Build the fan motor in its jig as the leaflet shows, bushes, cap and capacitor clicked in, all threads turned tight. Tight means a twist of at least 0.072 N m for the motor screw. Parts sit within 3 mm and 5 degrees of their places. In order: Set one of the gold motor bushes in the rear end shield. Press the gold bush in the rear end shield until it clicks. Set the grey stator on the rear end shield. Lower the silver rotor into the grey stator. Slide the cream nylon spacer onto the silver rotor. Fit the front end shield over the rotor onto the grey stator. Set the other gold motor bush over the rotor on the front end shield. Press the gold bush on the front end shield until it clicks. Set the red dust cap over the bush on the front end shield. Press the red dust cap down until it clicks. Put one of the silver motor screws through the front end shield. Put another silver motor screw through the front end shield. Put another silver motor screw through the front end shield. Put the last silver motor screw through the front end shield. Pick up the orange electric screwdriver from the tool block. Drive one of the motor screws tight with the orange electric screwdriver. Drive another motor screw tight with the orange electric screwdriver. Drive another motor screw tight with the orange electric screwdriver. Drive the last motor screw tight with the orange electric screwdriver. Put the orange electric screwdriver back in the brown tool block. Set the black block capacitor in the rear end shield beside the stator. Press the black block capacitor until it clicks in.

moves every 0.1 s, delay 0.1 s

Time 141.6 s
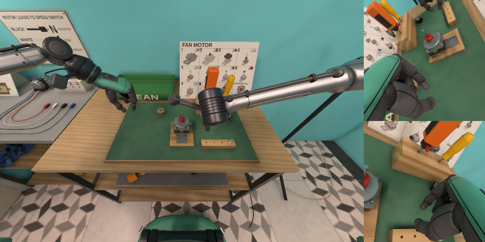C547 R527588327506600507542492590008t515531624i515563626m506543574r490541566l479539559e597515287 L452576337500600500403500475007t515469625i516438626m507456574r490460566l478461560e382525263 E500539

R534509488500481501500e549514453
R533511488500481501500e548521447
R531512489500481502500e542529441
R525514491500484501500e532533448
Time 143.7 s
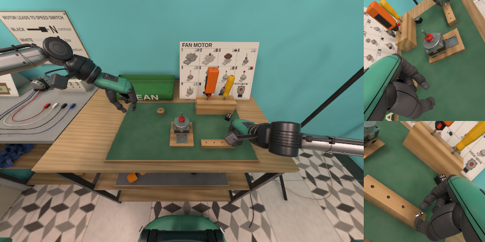C547 R551601320500600509496491600008t515531624i515563626m506543574r490541566l478539559e626532253 L452576337500600500403500475007t515469625i516438626m507456574r490460566l478461560e382525263 E500539

Ri501494500
Rt500504500i500496500
Rt500503500i500496500
Rt500504500i501494500
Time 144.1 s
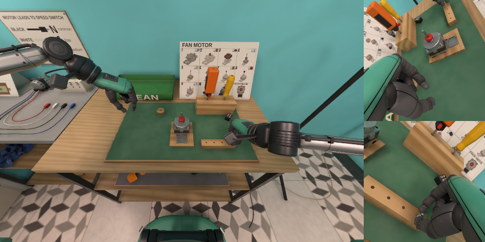C547 R551601320500600509496491600001t515534624i516557626m506543574r490541566l478539559e625532253 L452576337500600500403500475007t515469625i516438626m507456574r490460566l478461560e382525263 E500539

Rt500501499i500497499m500500499
Ri500498498r500500499l501500499
Rm500500498r500500498
Rl500500498
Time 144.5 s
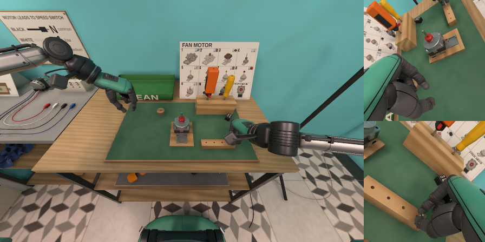C547 R551601320500600509496491600000t515534624i516555626m506543573r490541565l479539559e626532253 L452576337500600500403500475007t515469625i516438626m507456574r490460566l478461560e382525263 E500539

hold
hold
R500491499
R500482500
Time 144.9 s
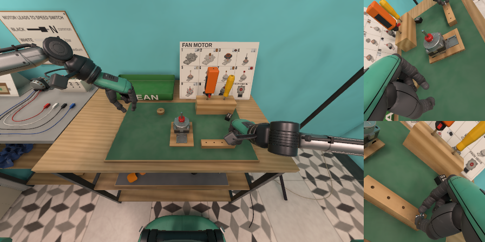C547 R551601320500600509496491600000t515534624i516555625m506543572r490540564l479539558e625532253 L452576337500600500403500475007t515469625i516438626m507456574r490460566l478461560e382525263 E500539

R497477502500498500500
R492479505500495500500
R481482512500490500500
R471484519500485500500
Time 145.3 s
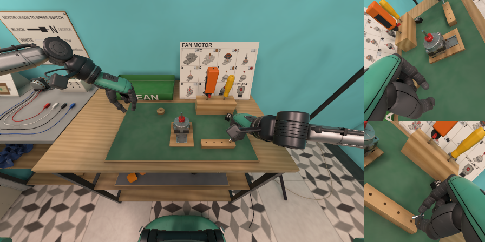C547 R550595320499600509494491599000t515534624i516555625m506543572r490540564l478539557e626530252 L452576337500600500403500475007t515469625i516438626m507456574r490460566l478461560e382525264 E500539

R464486523500482500500e483483533
R462488524500482500500e479482535
R461490525500482500500
R461491524500481501500
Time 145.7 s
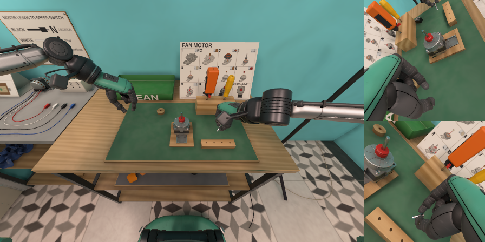C547 R536588329498600508471492595000t515534624i516555625m506543572r490540564l478539557e619524264 L452576337500600500403500475007t515469625i516438626m507456574r490460566l478461560e382525263 E500539

R461491525501481501500
R461493525501482501500
R462496525500482500500e470491529
R464498523500483501500e470493526
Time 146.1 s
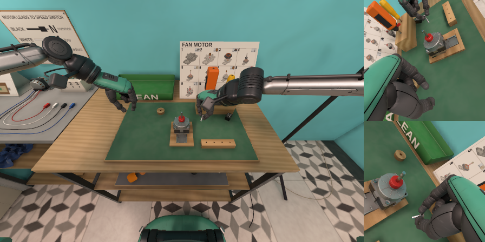C547 R520584339496600507447492585000t515534624i516555625m506543572r490540564l478539557e609519277 L452576337500600500403500475007t515469625i516438626m507456574r490460566l478461560e382525263 E500539

R475504517501488501500
R486511509501493501500
R495509504
R499504501500499500500
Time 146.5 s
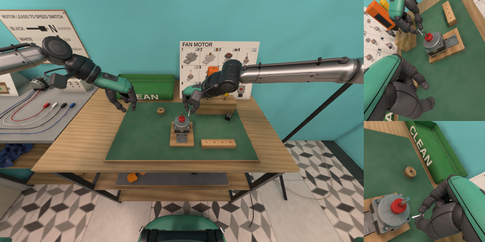C547 R509586346494600506433491574000t515534624i516555625m506543572r490540564l478539557e600518285 L452576336500600500403500475007t515469625i516438626m507456574r490460566l478461560e382525263 E500539

hold
hold
hold
R498500500500500493500
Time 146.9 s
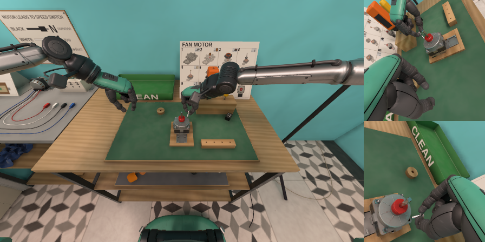C547 R508587347494600506432491573000t515534624i516555625m506543572r490540564l478539557e600519286 L452576337500600500403500475007t515469625i516438626m507456574r490460566l478461560e382525263 E500539

R496500500499500487500
R495499500499500489500
R497500499499500495500
hold
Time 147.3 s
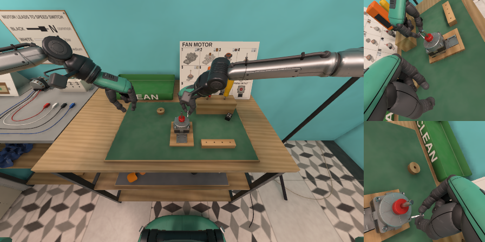C547 R507587346506600505432501573000t515534624i516555625m506543572r490540564l478539557e595516288 L452576337500600500403500475007t515469625i516438626m507456574r490460566l478461560e382525263 E500539

hold
R501499500
R500501500
R500504500501500499500
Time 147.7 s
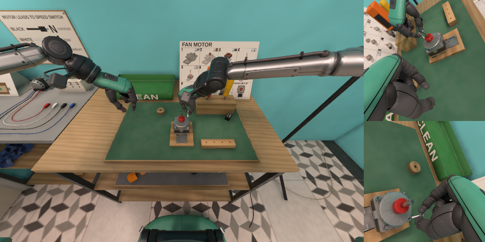C547 R507587346507600505432501573000t515534624i516555625m506543572r490540564l478539557e594516289 L452576337500600500403500475007t515469625i516438626m507456574r490460566l478461560e382525263 E500539

R500507500
R500507499
R501506500
R501505500
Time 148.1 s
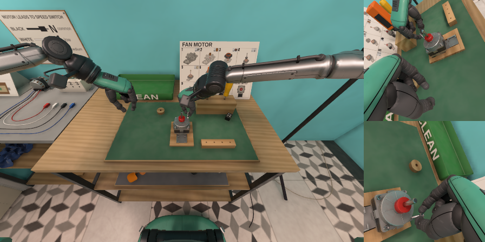C547 R507589346508600506432501573000t515534624i516555625m506543572r490540564l478539557e594517289 L452576337500600500403500475007t515469625i516438626m507456574r490460566l478461560e382525263 E500539

R500504500
R500504499
hold
hold
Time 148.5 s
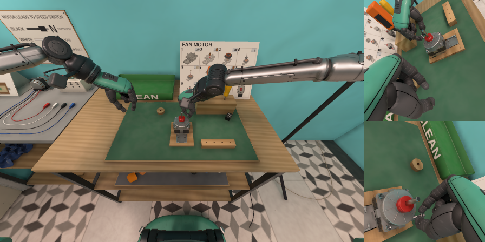C547 R508591346508600506432501573000t515535624i516555625m506543572r490540564l478539557e593518289 L452576337500600500403500475007t515469625i516438626m507456574r490460566l478461560e382525263 E500539

R500500500m500500499
hold
Rt500502501i500499501m500500502r500500502l500500502
Rm500500503
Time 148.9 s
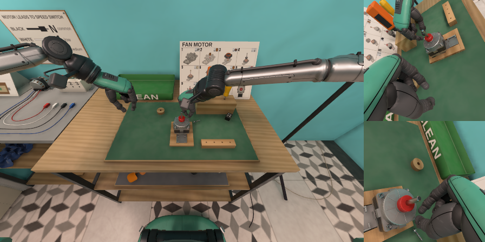C547 R508591346508600506432501573000t515536623i516554625m506543571r490540564l478539557e593518289 L452576337500600500403500475007t515469625i516438626m507456574r490460566l478461560e382525263 E500539

Rt500503501i500497501
Rt500504500
Rt500505500
R500497500t500502499i500497499
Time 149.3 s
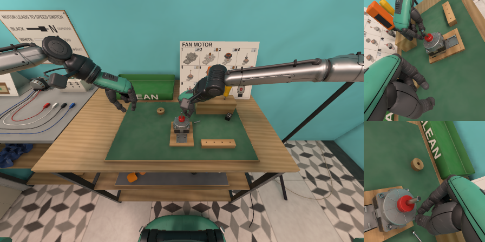C547 R508591346508600506432501573000t515539625i516552626m506543574r490540566l478539559e593518289 L452576337500600500403500475007t515469625i516438626m507456574r490460566l478461560e382525263 E500539

R500491500t500503499i501496499m500500499r500500499l501500499
R500489500m500500498
Rm500500498r500500498l500500498
Rm500500498
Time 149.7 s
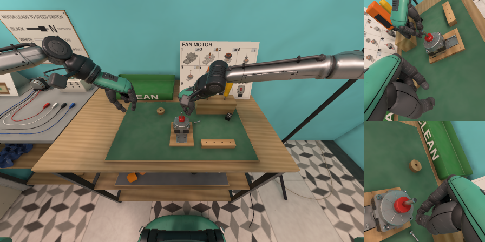C547 R508589346508600506432501573000t515539624i517551626m506544573r490540565l479539558e594517289 L452576337500600500403500475007t515469625i516438626m507456574r490460566l478461560e382525263 E500539

Ri500497499
R500499500
R500498500
R501497500
hold
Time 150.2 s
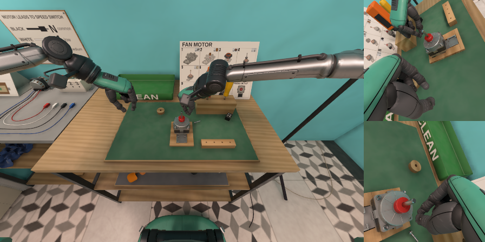C547 R508588346508600506432501573000t515539625i517551626m506544571r490540564l478539557e594517289 L452576337500600500403500475007t515469625i516438626m507456574r490460566l478461560e382525263 E500539

R500499500
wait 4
R501499500
hold
hold
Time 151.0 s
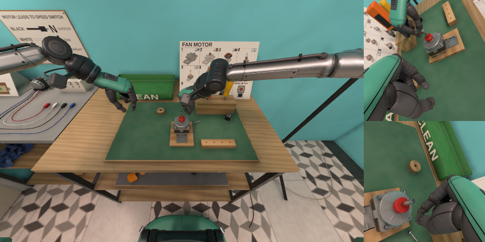C547 R508588347508600506432501573000t515539625i517551626m506544571r490540564l478539557e594517289 L452576337500600500403500475007t515469625i516438626m507456574r490460566l478461560e382525263 E500539

R500500499
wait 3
Rt500498500i500504501
Rt499483503i498519503m500500501
Rt499468503i497540502m500500502r500500501l501500501
Rt501461500i499541499m500500502r500500502
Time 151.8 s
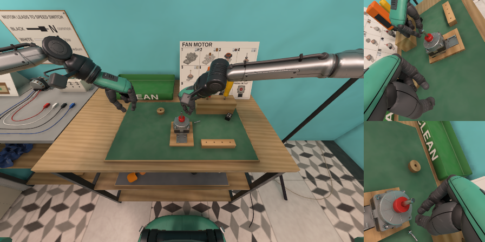C547 R508588346508600506432501573001t515535625i516557627m506543572r490540564l478539557e594517289 L452576337500600500403500475007t515469625i516438626m507456574r490460566l478461560e382525263 E500539

Rt501468496i500534495m500500502l500500502
Rt501478496i501518496r500500502
Rl500500501
hold
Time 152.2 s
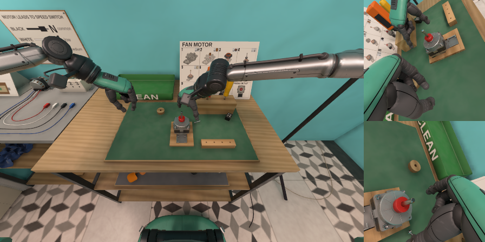C547 R508588346508600506432501573065t515493624i515603624m506543574r490540566l478539559e594517289 L452576337500600500403500475007t515469625i516438626m507456574r490460566l478461560e382525263 E500539

hold
R502501501500501500500t500510501i500495501
R503503501500502500500t500515501i500490501
R505505501500503501500t500515498i500488501
